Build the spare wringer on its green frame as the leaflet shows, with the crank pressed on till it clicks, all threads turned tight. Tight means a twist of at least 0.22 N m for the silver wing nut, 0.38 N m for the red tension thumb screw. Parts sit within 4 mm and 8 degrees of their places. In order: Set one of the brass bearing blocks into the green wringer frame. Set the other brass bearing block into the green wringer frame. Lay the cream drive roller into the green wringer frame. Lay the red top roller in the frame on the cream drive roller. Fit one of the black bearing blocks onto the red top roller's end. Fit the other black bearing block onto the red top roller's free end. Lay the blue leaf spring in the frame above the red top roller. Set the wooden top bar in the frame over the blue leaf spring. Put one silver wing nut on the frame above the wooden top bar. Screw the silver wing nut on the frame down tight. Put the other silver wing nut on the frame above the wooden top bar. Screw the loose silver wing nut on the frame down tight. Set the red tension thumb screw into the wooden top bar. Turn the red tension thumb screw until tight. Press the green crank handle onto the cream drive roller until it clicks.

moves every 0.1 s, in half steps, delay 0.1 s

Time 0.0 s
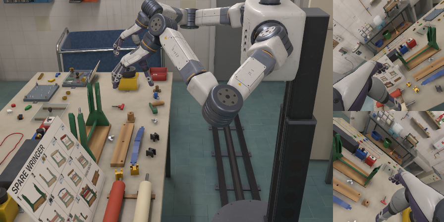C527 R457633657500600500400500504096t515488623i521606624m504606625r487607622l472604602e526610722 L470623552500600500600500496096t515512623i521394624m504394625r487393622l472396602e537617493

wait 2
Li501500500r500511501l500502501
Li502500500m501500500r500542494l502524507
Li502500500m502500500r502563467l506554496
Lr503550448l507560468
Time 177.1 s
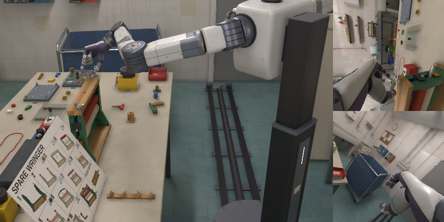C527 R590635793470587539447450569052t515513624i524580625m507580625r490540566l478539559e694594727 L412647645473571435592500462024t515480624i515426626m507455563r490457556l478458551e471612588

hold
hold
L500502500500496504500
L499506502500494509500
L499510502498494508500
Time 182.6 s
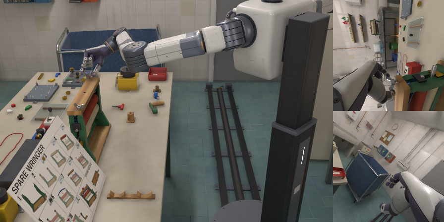C527 R590635793469587539447450569052t515513624i524580625m507580625r490540566l478539559e694594727 L411650645471564429593503465024t513479624i515426625m507455563r490457556l478458551e471613591

hold
hold
L502496501
L502490501
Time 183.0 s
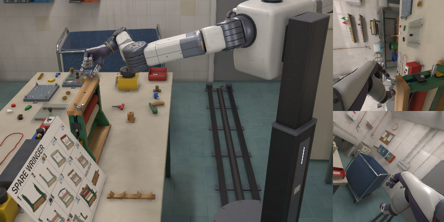C527 R590635793469587539447450569052t515513624i524580625m507580625r490540566l478539559e694594727 L411649645471564429593503465023t513479624i514426625m507455563r490457556l478458551e471613591

L503490504
L506496505t501488498i502511498
L506504505t500493499i501507499
L504508502
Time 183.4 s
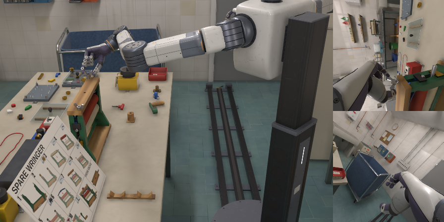C527 R590635793470587539447450569052t515513624i524580625m507580625r490540566l478539559e694594727 L412648645471564429593503464024t515480624i515426625m507455563r490457556l478458551e471613591

L500510500i501507499
L498510499m500500501r499500501l501501501
L498508499t501491499i502508499
Lt502490498i502510498
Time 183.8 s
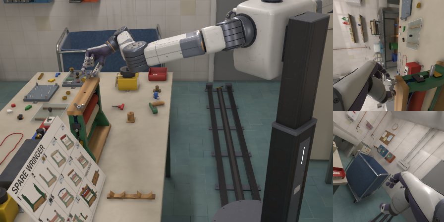C527 R590635793469587539447450569052t515513624i524580625m507580625r490540566l478539559e694594727 L412649646471564429593503464024t514480624i515426625m507455563r490457556l478458551e471614591

Lt503488498i502512498m500500499r500500499
Lt503486497i502514497l500499499
Lt503484497i502515497
Lt503483496i502517496
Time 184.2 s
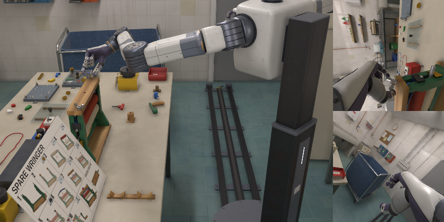C527 R590635793469587539447450569052t515513624i524580625m507580625r490540566l478539559e694594727 L412649646471564429593503464024t513480624i515426625m507455563r490457556l478459551e471614592

hold
hold
L498496499
L499490497
L499490497
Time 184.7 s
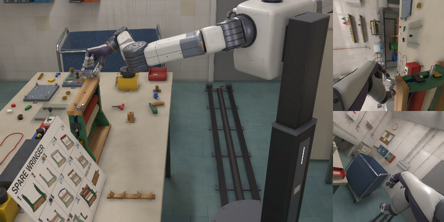C527 R590635793469587539447450569052t515513624i524580625m507580625r490540566l478539559e694594727 L412649646471564429593503464023t514480624i515427625m507455563r490457556l478458551e471614592

Lt501488498i501511498
Lt501493499i501507499
hold
L499500502m500500501r500500501
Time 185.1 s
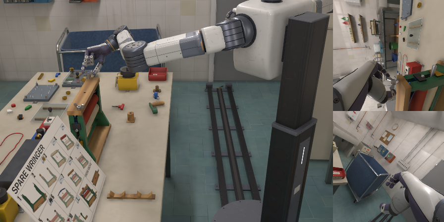C527 R590635793470587539447450569052t515513624i524580625m507580625r490540566l478539559e694594727 L412648645471564429593503464024t515480624i515426625m507455563r490457556l478458551e471613591

Ll501501501
hold
hold
L497500496497506501500
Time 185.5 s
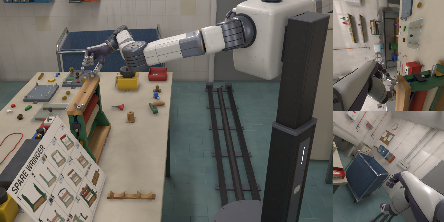C527 R590635793470587539447450569052t515513624i524580625m507580625r490540566l478539559e694594727 L412648646471564429593503464024t515480624i515426625m507455563r490457557l478459552e471613591

L496502495496510500500
L496504495
hold
L500504500
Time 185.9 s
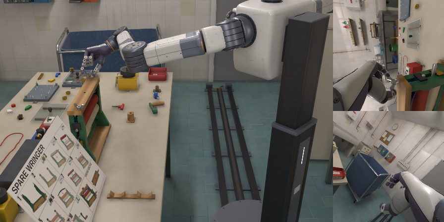C527 R590635793470587539447450569052t515513624i524580625m507580625r490540566l478539559e694594727 L411648645468563429592502460024t515480624i515426625m507455563r490457557l478459552e471613590

L500508500
L500510500
L500508500
hold
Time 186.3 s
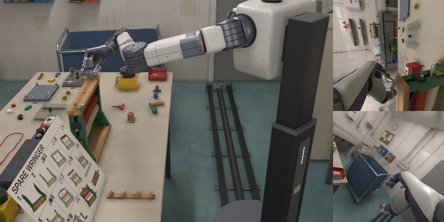C527 R590635793470587539447450569052t515513624i524580625m507580625r490540566l478539559e694594727 L412650645468563429592502460025t516481624i515427625m507455563r490457557l478459552e471614590

L498504499
hold
Lt500491498
Lt500489498i501509499
Lt500487498i501511498r500500499
Lt501485498i502513498m500500499l500499499
Lt501484497i502514497
Lt501482496i502516497
hold
L498502499
L499502497500508500500
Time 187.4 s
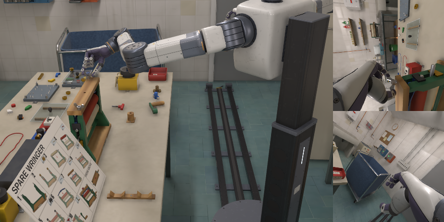C527 R590635793469587539447450569052t515513624i524580625m507580625r490540566l478539559e694594727 L412650645468562429592502460024t515480624i515427625m507455563r490457556l478458551e471614590

L501502498500524500500
L502502496500536500500
L503502495500540500500
L503502495500540500500
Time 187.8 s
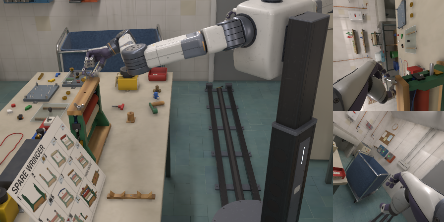C527 R590636793469587539447450569052t515513624i524580625m507580625r490540566l478539559e694594727 L412650645458562434585502448024t515480624i515427625m507455563r490457556l478458551e471613583

L502502496500540500500
L500502496501538498500
L500502496501540498500e508480441
L500498496500532500500
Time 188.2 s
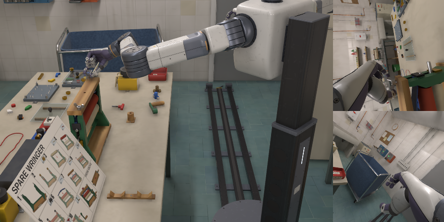C527 R590635793469587539447450569052t515513624i524580625m507580625r490540566l478539559e694594727 L412650645440562450565502424024t515480624i515427625m507455563r490457556l478458551e472611571

L499494497
L498494499
hold
hold
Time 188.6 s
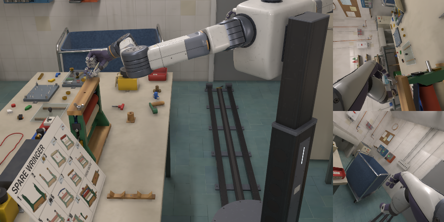C527 R590636793470587539447450569052t515513624i524580625m507580625r490540566l478539559e694594727 L412649645435562457557502418023t516480624i515427625m507455563r490457556l478458551e473609565

hold
hold
Lt498483496
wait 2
Lt499491499i501508499
Lt501500500i500500501
Lt500502500i500498500
Lt500504500i500496500
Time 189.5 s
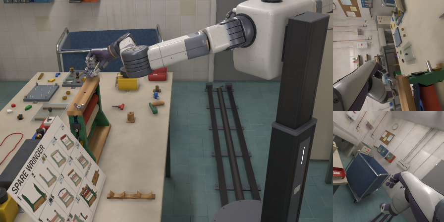C527 R590635793470587539447450569052t515513624i524580625m507580625r490540566l478539559e694594727 L412649645435562457557502418025t517481624i516426626m507455563r490457556l478458551e473609565

Lt499507500i500493499m500501503r500501502l500501501
Lt498506500m500501507r500503503l501503503
Lt498503500m500502507r500502506l500501504
Lm500501507r500501504l501501503
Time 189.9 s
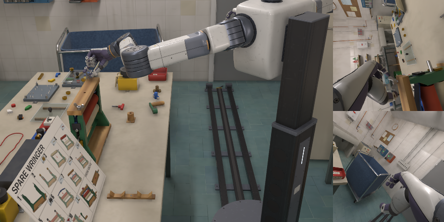C527 R590635793470587539447450569052t515513624i524580625m507580625r490540566l478539559e694594727 L412649645435562457557503418032t517486624i516421626m507456564r490458557l478459551e473609565

Li499500500m500500505l501501505
Lr500500502
Lr500500502l500500504
Lr500500502l500500502
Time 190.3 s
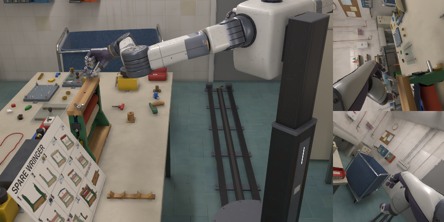C527 R590635793470587539447450569052t515513624i524580625m507580625r490540566l478539559e694594727 L412649645435562457557502418035t515488624i515419625m507457573r490460562l479461557e473609565

L500498500503500495500r500500502
L498498499510502485500m500500501r500500502
L496496498515500476500r500500502
L495496497518500469500
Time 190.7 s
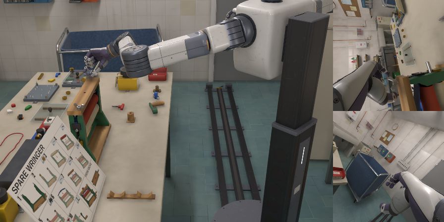C527 R590636793470587539447450569052t515513624i524580625m507580625r490540566l478539559e694594727 L412649645438566459557502418035t515488624i515419625m507457574r490460565l479461559e473608564

L495494497522500466500
L496496495522500466500
L496496495522500466500
L496496495522500466500
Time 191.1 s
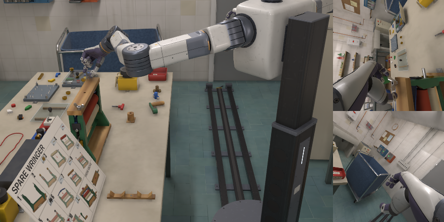C527 R590635793469587539447450569052t515513624i524580625m507580625r490540566l478539559e694594727 L412649645455584470557501418035t515488624i515419625m507457574r490460566l479461559e474606561

L495498497522502466500
L495498497521502468500
L494498495522500466500
L494500495522500466500
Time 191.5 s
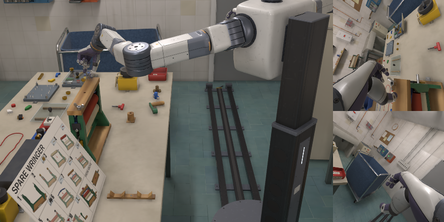C527 R590635793469587539447450569052t515513624i524580625m507580625r490540566l478539559e694594727 L411649644476596484557501418035t515488624i515419625m507457574r490460566l479461559e474605559

L495500497520500470500
L496500498515500476500e498496504
L498498499510500485500
hold
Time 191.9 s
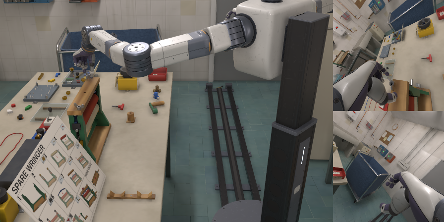C527 R590635793470587539447450569052t515513624i524580625m507580625r490540566l478539559e694594727 L411649644495600497557500418035t515488624i515419625m507457574r490460566l479461559e474605559

L500502500501500498500
hold
hold
hold
hold
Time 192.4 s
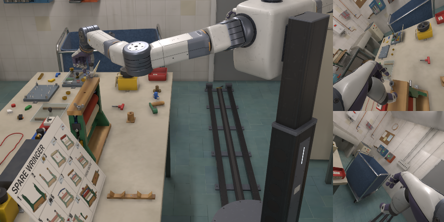C527 R590635793470587539447450569052t515513624i524580625m507580625r490540566l478539559e694594727 L411649644500600500557500418035t515488624i515419625m507457574r490460566l479461559e474604559

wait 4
L500502500
hold
hold
hold
L492502485500498500500
L484506469500494500500
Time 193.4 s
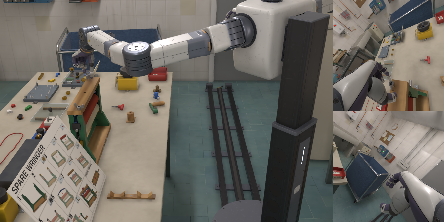C527 R590635793470587539447450569052t515513624i524580625m507580625r490540566l478539559e694594727 L411649644500600500557500418035t515488624i515419625m507457574r490460566l479461559e474604559

L492506460
L507502465500496500500
L518498496500486500500
L524500528500472500500
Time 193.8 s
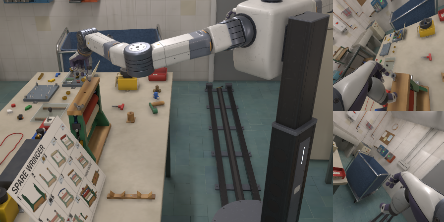C527 R590635793470587539447450569052t515513624i524580625m507580625r490540566l478539559e694594727 L410650637500600500559500419035t515488624i515419625m507457574r490460566l479461559e476604554

L534500543500466500500
L541500535500464500500
L547500518500464500500
L548500503500464500500i501501500
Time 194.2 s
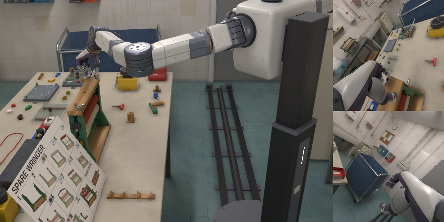C527 R590636794470587539447450569052t515513624i524580625m507580625r490540566l478539559e694594727 L416650643500600500576500435035t515488624i514418625m507457574r490460566l479461559e476604555

L540500485500464500500i502502500
L529500475501466498500
L509500466501474498500i501505500
L492500464498486499500
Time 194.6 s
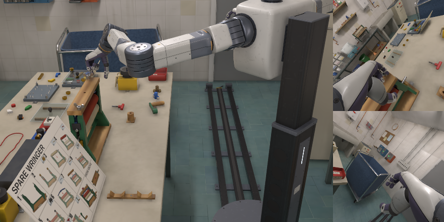C527 R590636793470587539447450569052t515513624i524580625m507580625r490540566l478539559e694594727 L424650642500600500590500456036t515488624i516415625m507457574r490460566l479461559e477603552

L474500468498494499500i499505500
L462500478
L457502496
L460502513i499498500
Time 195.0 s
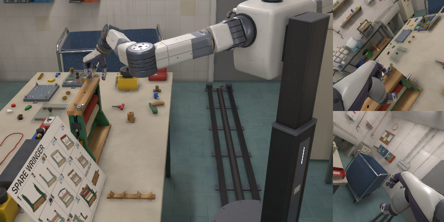C527 R590635793469587539447450569052t515513624i524580625m507580625r490540566l478539559e694594727 L422650636500600500592500462033t515488624i516422625m507457574r490460566l479461559e478602550

L469502529i499496500e484502535
L481502540i499495501e485504537
L498500542i499494501
L515502540i500495500
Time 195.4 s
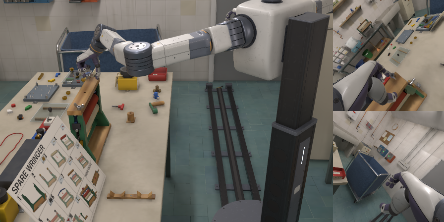C527 R590636793470587539447450569052t515513624i524580625m507580625r490540566l478539559e694595727 L414650640500600500593500462033t515487624i515422625m507457574r490460566l479461559e475603556

L530502529i500496500
L539500516i501498500
L541500499
L540500485i502503500
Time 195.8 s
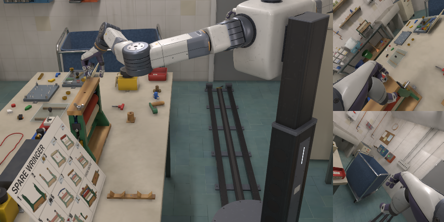C527 R590635793470587539447450569052t515513624i524580625m507580625r490540566l478539559e694594727 L419650646500600500593500462037t515487624i513414626m507457574r490460566l479461559e474605559

L527500469i502505500
L514500460i501507499
L495500457i500507499
L479500462i499507499
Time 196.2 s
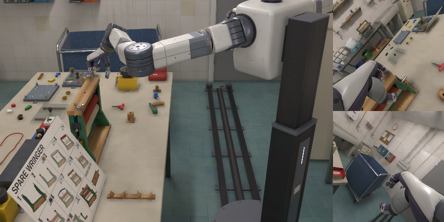C527 R590636794470587539447450569052t515513624i524580625m507580625r490540566l478539559e694594727 L425650641500600500592500462037t515488624i516415625m507457574r490460566l479461559e477603553

L465500473i499504500
L457502487
L458502507
L461502523i499496501
